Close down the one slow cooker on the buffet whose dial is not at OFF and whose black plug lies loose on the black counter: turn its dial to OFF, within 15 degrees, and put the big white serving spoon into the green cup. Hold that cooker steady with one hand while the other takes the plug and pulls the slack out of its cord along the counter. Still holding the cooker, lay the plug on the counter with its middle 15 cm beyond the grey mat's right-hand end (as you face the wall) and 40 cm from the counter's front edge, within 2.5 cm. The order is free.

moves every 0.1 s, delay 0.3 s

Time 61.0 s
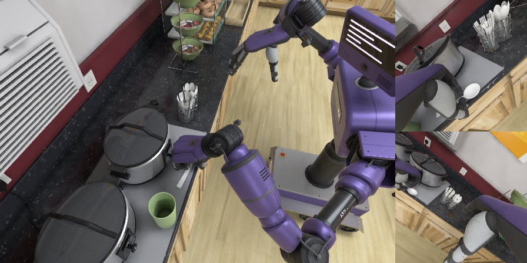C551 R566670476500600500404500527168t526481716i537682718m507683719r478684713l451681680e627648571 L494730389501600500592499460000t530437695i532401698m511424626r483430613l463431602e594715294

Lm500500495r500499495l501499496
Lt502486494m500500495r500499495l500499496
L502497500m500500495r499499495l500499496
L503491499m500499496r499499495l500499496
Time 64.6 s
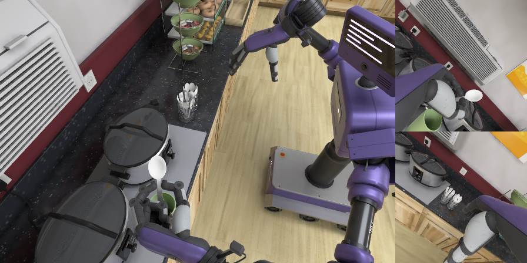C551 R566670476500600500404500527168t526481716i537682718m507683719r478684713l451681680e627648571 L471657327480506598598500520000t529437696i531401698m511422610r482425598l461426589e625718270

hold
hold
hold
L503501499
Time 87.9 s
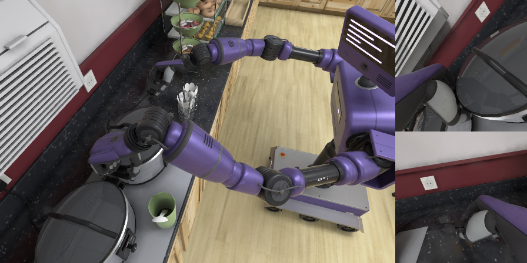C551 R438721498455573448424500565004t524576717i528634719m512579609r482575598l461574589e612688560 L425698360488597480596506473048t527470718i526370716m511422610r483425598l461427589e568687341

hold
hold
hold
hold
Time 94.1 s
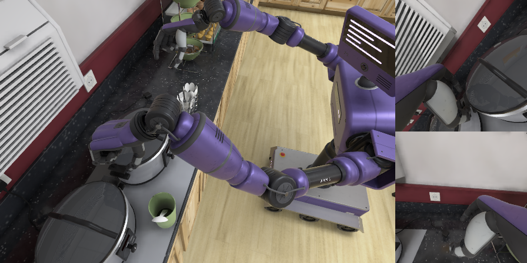C551 R461671508466587463418492556060t526523718i526641719m511576630r483571615l463569604e620659560 L429680361478595479593514467038t527463710i527373713m510423630r483430615l463432604e570684339

R511489501e497500478 L533478515489514499500t502495490i500502500
R506498500e495506483 L535478516489514498500t501495491
R503501499500499500500 L532483514488514498500t501497494
L530488513489514498500t500498498i500501499
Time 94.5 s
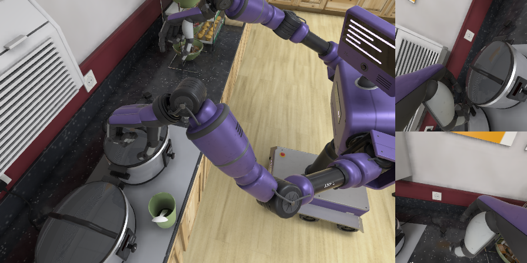C551 R469661508471590468415491552060t526523718i526641719m511576630r483571615l463569604e624650559 L443669367467588466584510446029t527459704i529383698m511424630r483429616l463432605e573685330

L530492511489513499500t501497499
L529497510489513499500t501497500
L526505508489514500500t500500502i500502500
L523512507490514500500t500497500i501507498m500500496r500500497l500499497
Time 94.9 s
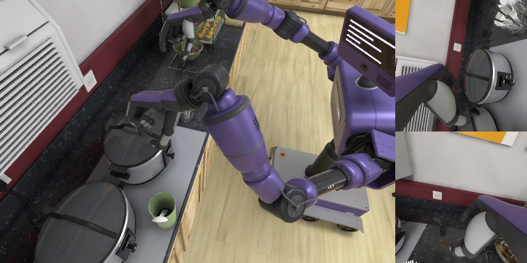C551 R470662508472591468414492551060t526523718i526641719m511576630r483571615l463569604e624650558 L458662373455578457568499427024t528454696i529384698m511424630r483429616l463432605e575684325

L521516505490514500500t500497499i500501500m500499500r499500500l501500500
L521516505490514500500t500498499m500500501r500500501
L522516505490514500500i499497501r500500502l501500501
L522516505489514500500m500500501e504510491
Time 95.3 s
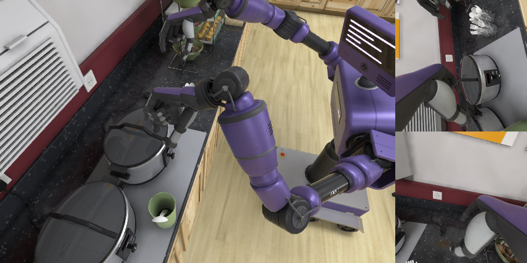C551 R469662508472591468414492551060t526523718i526641719m511576630r483571615l463569604e624650558 L466664377443569455553489416020t529452696i530387697m511424628r483429614l462431603e578688319

L521516505489514500500e505511490
L521517504490513500500e506512489
L521518504490513500500
L520516504490514501500
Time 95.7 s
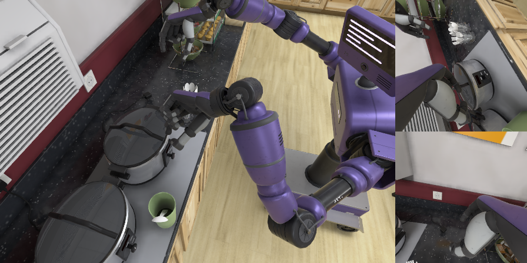C551 R470662508472591468414492551060t526523718i526641719m511576630r483571615l463569604e624650558 L475670379430557457535475410020t529451696i529385698m511424630r483430616l463432604e582694310

L520517504489515501500
L517519503489514501500
L511523503490514501500
L507526502490514501500
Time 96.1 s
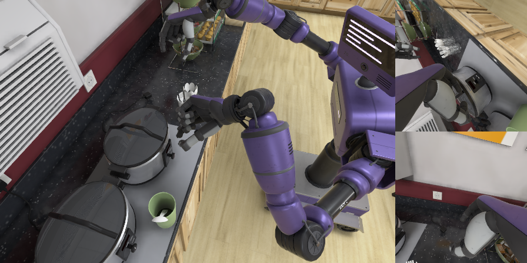C551 R470662508472591468414492551060t526523718i526641719m511576630r483571615l463569604e624650558 L483677382419546464517460410020t529451696i529385698m511424630r483430616l463432604e588699302

L502529501489514501500
L497531502489514501500
L494533501489514502500
L494533501489514502500
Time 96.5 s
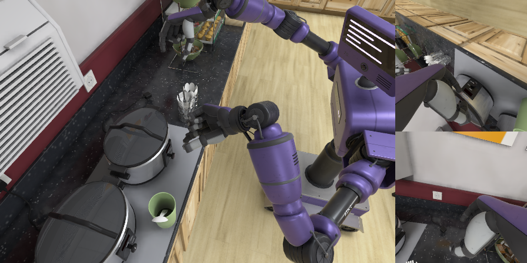C551 R470662508472591468414491551060t526523718i526641719m511576630r483571615l463569604e624650558 L486688385409536478498443418020t529451696i529385698m511424630r483430616l463432604e595706292

L495530500490514502500
L495527500491513502500
R503499500 L496521500493509502500e502508498
L498514500495506501500e498504502
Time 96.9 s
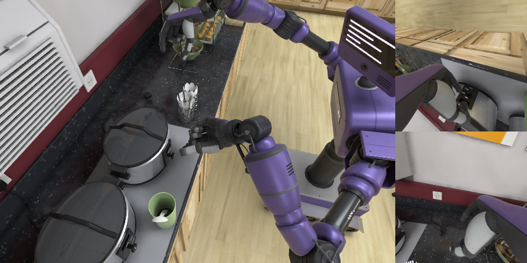C551 R469662508472591468414491551060t526523718i526641719m511576630r483571615l463569604e624650558 L483702387405529492485429431020t529451696i529385698m511424630r483430616l463432604e601711287

L500505500
L502500500500501499500
L502499500
hold
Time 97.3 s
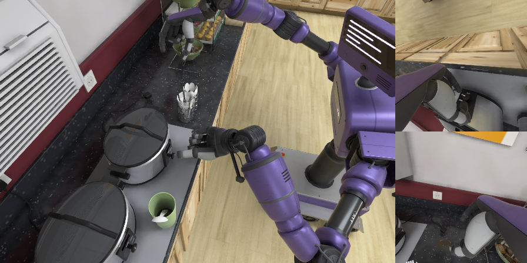C551 R469662508472591468414491551060t526523718i526641719m511576630r483571615l463569604e624650558 L481709387403525499480423439020t529451696i529385698m511424630r483430616l463432604e604712284

hold
hold
hold
L501500499
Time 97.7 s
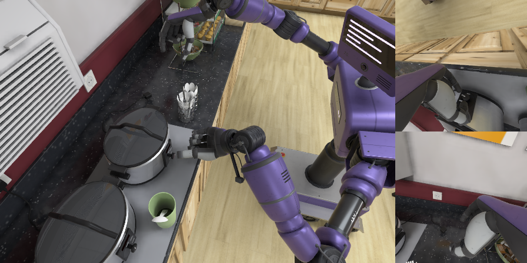C551 R469662508472591468414491551060t526523718i526641719m511576630r483571615l463569604e624650558 L481709387404526500479424439020t529451696i529385698m511424630r483430616l463432604e604712284

hold
hold
L501498500
hold
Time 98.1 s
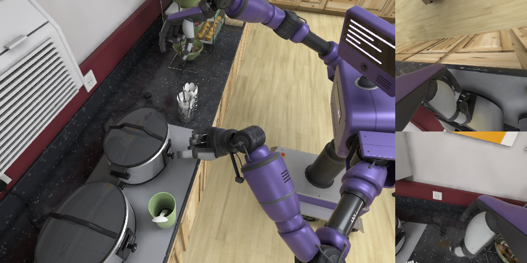C551 R469662508472591468414491551060t526523718i526641719m511576630r483571615l463569604e624650558 L481709387404526500479424439020t529451696i529385698m511424630r483430616l463432604e604712284

L497502500
L489509501
L485512502
L485509503
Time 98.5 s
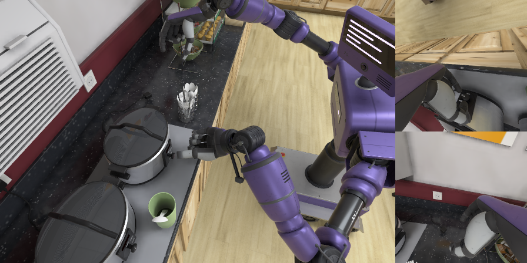C551 R469662508472591468414491551060t526523718i526641719m511576630r483571615l463569604e624650558 L481709387404526500479424439020t529451696i529385698m511424630r483430616l463432604e604712284

L487503503
L488499503
L491499503
hold
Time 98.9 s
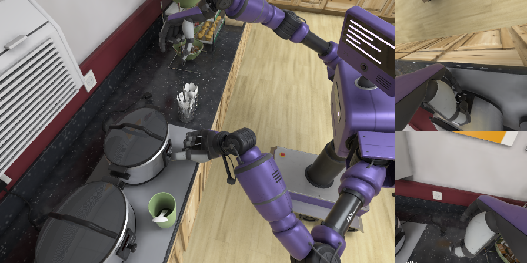C551 R469662508472590468414491551060t526523718i526641719m511576630r483571615l463569604e624650558 L474714388404527500479424439020t529451696i529385698m511424630r483430616l463432604e601714287

hold
hold
Lt501494500i501505500
hold
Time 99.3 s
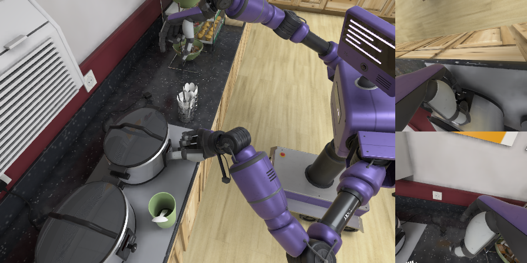C551 R469662508472591468414491551060t526523718i526641719m511576630r483571615l463569604e624650558 L471714389404527500479424439020t529451696i529385698m511424630r483430616l463432604e599715289

Lt500495500i500505500
Lt500498500i500505500
Li499500500
Lt500498500
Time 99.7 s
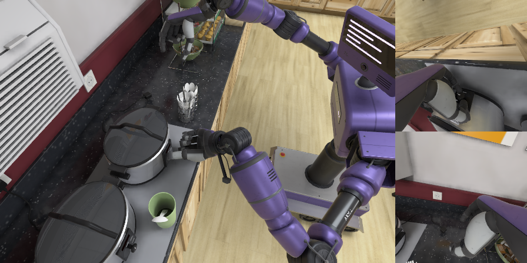C551 R469662508472591468414491551060t526523718i526641719m511576630r483571615l463569604e624650558 L471714389404526500479424439014t530446696i530388698m511424630r483430616l463432604e599715289

Lt500498500i500500499
Lt500497500
Lt500497500
hold
Lt500503500
Lt500497498i501507498m500500498r500500498l500500498
Lt501490495i502514494m500501494r500500495l501500495
Lt502484494i503518492r500500495l501499495
Lm500500494r500500495l501499496
Lt501485495i503516493m500500494r500499495l501499496
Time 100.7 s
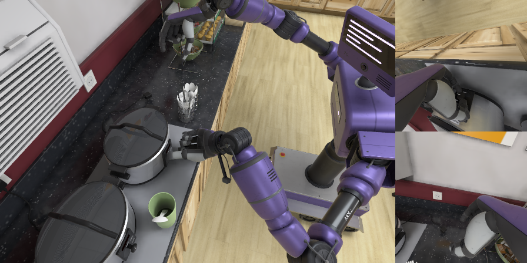C551 R469662508472591468414491551060t526523718i526641719m511576630r483571615l463569604e624650558 L471714389404526500479424439010t530443696i530389698m511424629r483430615l463432604e599715289

Lm500500494r500499495l501499496
Li503517493m500500495r500499495l501499496
Lm500500495r499499495l500499496
Lm500500495r499499495l500499496
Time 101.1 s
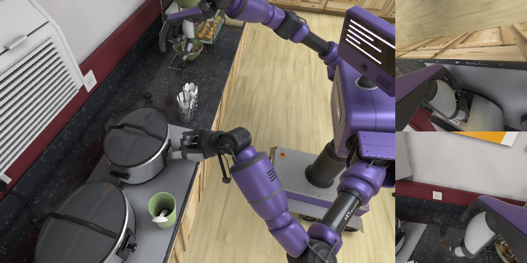C551 R469662508472591468414491551060t526523718i526641719m511576630r483571615l463569604e624650558 L471714389404526500479424439006t530440694i530391697m511424621r483430609l463430598e599715289

Lm500499495r499499495l500499496
L501498499502500499500
L501498499506500498500m500498498r500498498l500498498
L501498499510500497500m500497498r500497498
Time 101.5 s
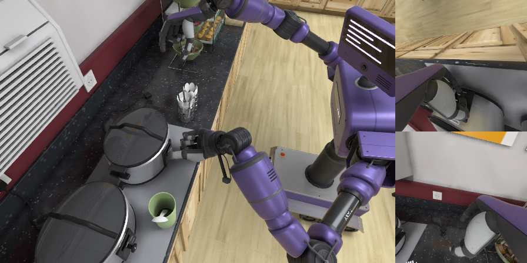C551 R469662508472591468414491551060t526523718i526641719m511576630r483571615l463569604e624650558 L471714389404526500479424439005t530439695i530391697m511424614r483429602l462429592e599715289

L501498498514501496500
L501498498517501495500
L501498498518501495500
L500498498518500496500
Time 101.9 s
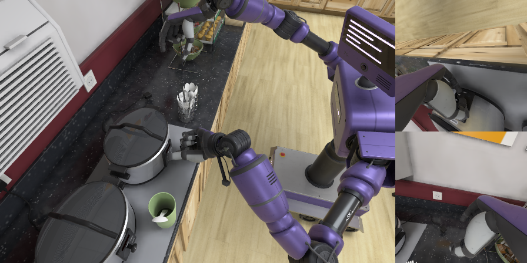C551 R469662508472591468414491551060t526523718i526641719m511576630r483571615l463569604e624650558 L471714389404529502478430432007t529439695i530391697m511422610r483427599l462427589e601716287

L500498499517500496500
L501498499517501496500e506508496
L500499498517501496500
L500499498517500496500
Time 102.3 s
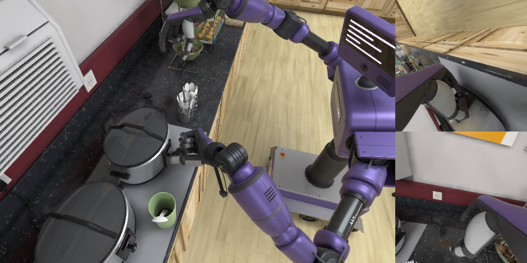C551 R469662508472591468414491551060t526523718i526641719m511576630r483571615l463569604e624650558 L471714389407535511473452416007t529440695i530392697m511421610r483426598l462426589e606718283

L500499498517500496500
L500499499517500496500
L500499499518500496500
L500499499518500496500t504485494r499499499
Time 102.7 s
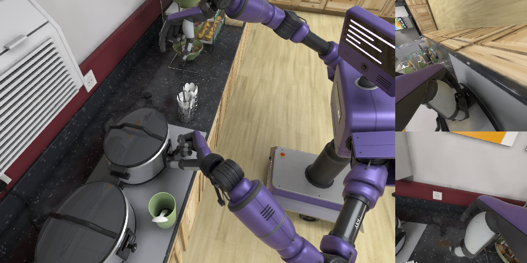C551 R469662508472591468414491551060t526523718i526641719m511576630r483571615l463569604e624650558 L471715389410538520470478407007t528440695i530392697m511421610r483426598l462426589e613720278

L500499499517500496500e499514503
L500499499517500495500
L501499499517500495500
L501500499517500496500
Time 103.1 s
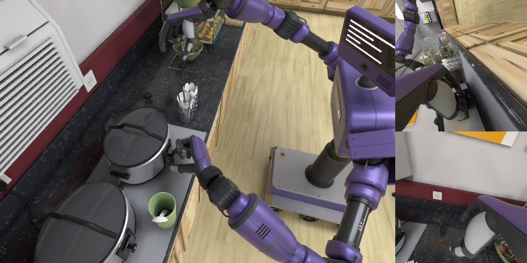C551 R469662508472591468414491551060t526523718i526641719m511576630r483571615l463569604e624650558 L471715389412537531469507405007t529440695i530393697m511421610r483426598l462426589e618724275

L500500499517500496500
L500500500517500495500e495528510
L501500500516500495500
L501500500516499496500i502514494e493543517
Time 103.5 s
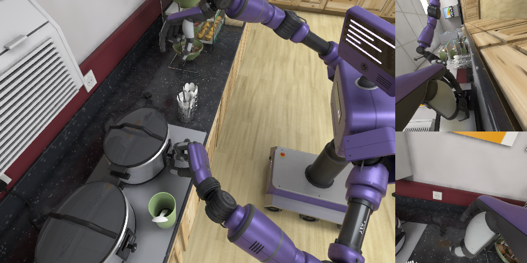C551 R469662508472591468414491551060t526523718i526641719m511576630r483571615l463569604e624650558 L471715389415534541471534411008t529441695i530393697m511421610r482425598l461426589e622729273

L500500500517499496500e492554523
L500501500515500496500
L500500500512500497500e491539523
L501500501507500498500t501492497i501507497
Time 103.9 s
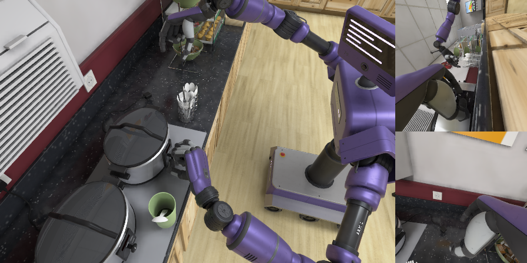C551 R469662508472591468414491551060t526523718i526641719m511576630r483571615l463569604e624650558 L471715389418529549474558422008t530441695i530394697m511421610r482425598l461426589e624741275

Lt499500500i500501500l500500501
Lt501502500i500499500l500500501
Lt501503500i500497500l501500500
Lt500503500i499496500l501500500
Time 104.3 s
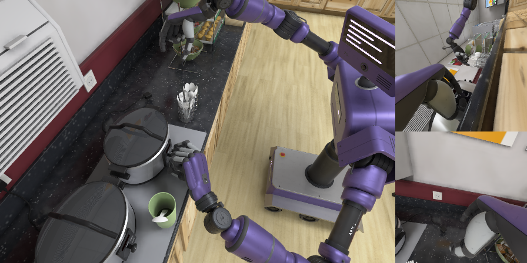C551 R469662508472591468414491551060t526523718i526641719m511576630r483571615l463569604e624650558 L471715389419524554478572435008t529441695i530393697m511421610r482425598l461426589e624756281

L501500501500500500500t499506500i499494500m500501505r500501503l501501503
Lt499506501i499495501m500501510r501506506l502505505
Lm500501510r500503510l501502505
Lm500500511r501501506l501503509
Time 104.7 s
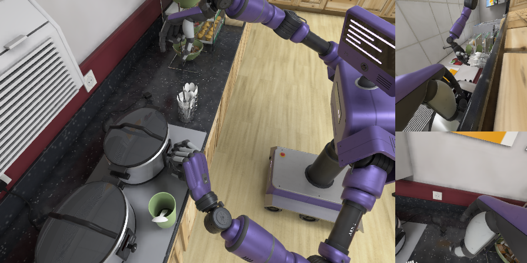C551 R469662508472591468414491551060t526523718i526641719m511576630r483571615l463569604e624650558 L471715389419524554478572434013t530445695i530390697m511421610r482425598l461426589e624756281

Lm500501509r500500505
Lm500502507r500500504l501502507
Lm500501505l501500503
Lr500500504l501500503
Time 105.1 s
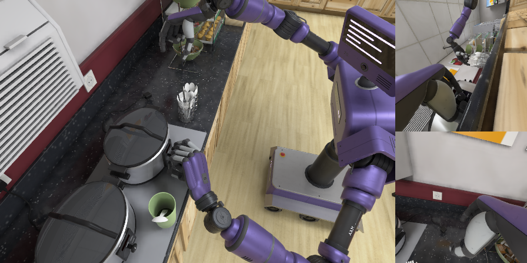C551 R469662508472591468414491551060t526523718i526641719m511576630r483571615l463569604e624650558 L471715390419524554478572435021t529451696i529385698m511422623r483429607l462431598e624756281

Lr500500504
hold
Lr500500503
hold
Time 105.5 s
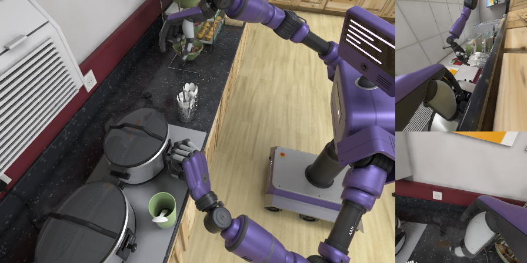C551 R469662508472591468414491551060t526523718i526641719m511576630r483571615l463569604e624650558 L471715390419524554478572435020t529451696i529385698m511424629r483429611l463432603e624756281

hold
hold
L502500498
hold
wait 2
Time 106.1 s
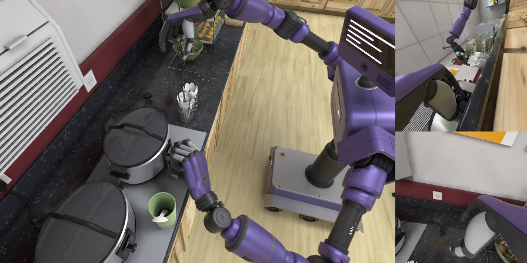C551 R469662508472591468414491551060t526523718i526641719m511576630r483571615l463569604e624650558 L471715390419524554478572435020t529451696i529385698m511424629r483430616l463432604e624756281

hold
L513496498e500510505
L524493496t500504500i500496500e507512502
L530487494497500501500t499507506i498492507e510505497
L530479495493500502500t498509507e507495494
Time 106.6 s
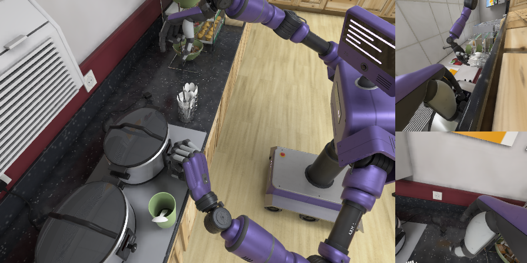C551 R469662508472591468414491551060t526523718i526641719m511576630r483571615l463569604e624650558 L471715389419524554478572435020t529451696i529385698m511424629r483430616l463432604e624757281

L531470497488500503500t498506505e501480490
L532463497483501504500t499504502e496471489
L532461496482501504500t499502501e494463488
L529464496484501504500t500502500e496455486
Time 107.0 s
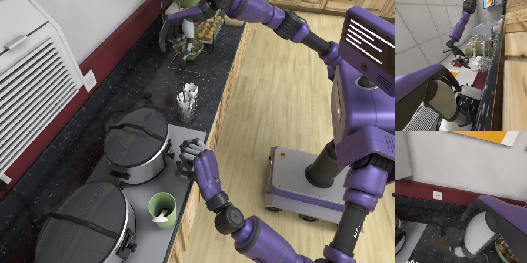C551 R469661508472591468414492551060t526523718i526641719m511576630r483571615l463569604e624650558 L484708387418525551477567430032t527459702i527377704m511424630r483430616l463432604e633755276

L523473496488501503500t500499499
L516481496493501502500t500498500
L509491497497501501500
hold
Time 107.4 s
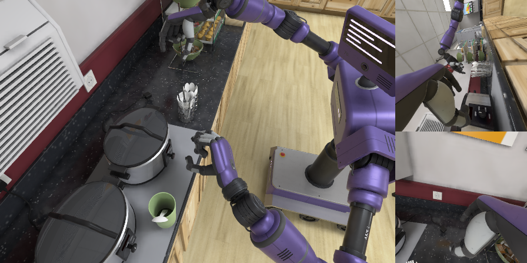C551 R470661508472591468414492551060t526523718i526641719m511576630r483571615l463569604e624650558 L495695386416531545473548416034t527461703i527377705m511424630r483430616l463432604e635740269

hold
hold
L503500498
hold
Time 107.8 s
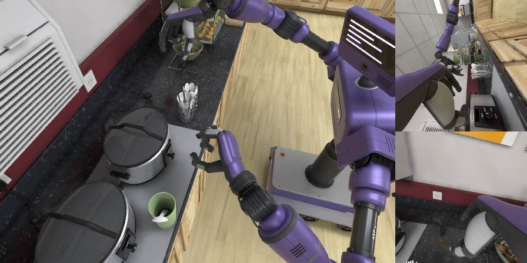C551 R469662508472591468414491551060t526523718i526641719m511576630r483571615l463569604e624650558 L498690386416534542472541413033t527459703i527377705m511424630r483430616l463432604e636733267

hold
hold
hold
hold
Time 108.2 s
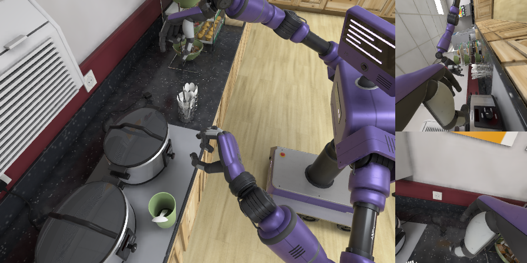C551 R469662508472591468414491551060t526523718i526641719m511576630r483571615l463569604e624650558 L499690385416533543472541413033t527459703i527377705m511424630r483430616l463432604e636734267

hold
hold
hold
hold
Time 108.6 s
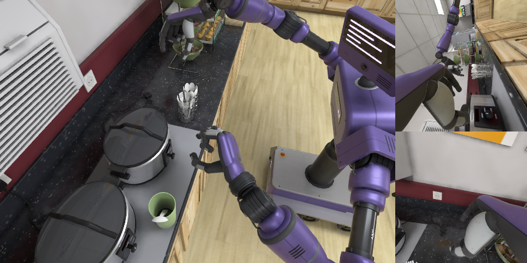C551 R469662508472591468414491551060t526523718i526641719m511576630r483571615l463569604e624650558 L498690385416533543472541413033t527459703i527377705m511424630r483430616l463432604e636734267

hold
hold
hold
hold
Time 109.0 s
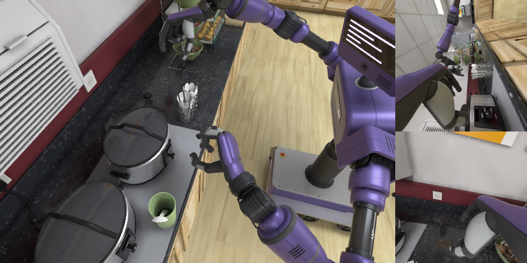C551 R469662508472591468414491551060t526523718i526641719m511576630r483571615l463569604e624650558 L498690386416533543472541413033t527459703i527377705m511424630r483430616l463432604e636734267

done
